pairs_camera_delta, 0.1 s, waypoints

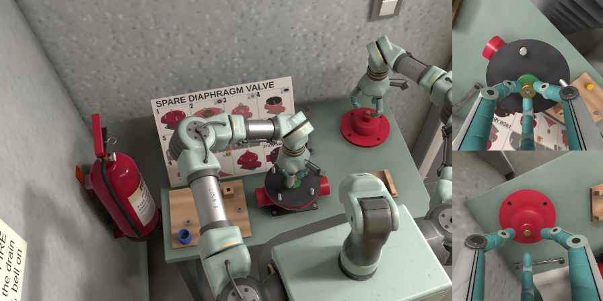R 460 -142 1496, 9 56 82, -69 63 -36, 49, tips 0 -32 146, 28 17 146, -28 16 146. L 196 79 1361, 10 56 82, -23 82 -53, 22, tips 0 19 146, 16 -10 147, -17 -9 147. Camera 1307, -10 -56 -82

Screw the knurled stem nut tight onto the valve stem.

R: position x=-1 y=+0 z=+0 grip=-1 thumb thumb_x=+0 thumb_y=+0 thumb_z=+0 index index_x=+0 index_y=+0 index_z=+0 middle middle_x=+0 middle_y=+0 middle_z=+0 | L: position x=+0 y=-1 z=-1 rotation rx=-0.1 ry=-0.3 rz=-0.4 grip=+8 thumb thumb_x=+0 thumb_y=+4 thumb_z=+0 index index_x=+4 index_y=-2 index_z=-1 middle middle_x=-4 middle_y=-2 middle_z=-1
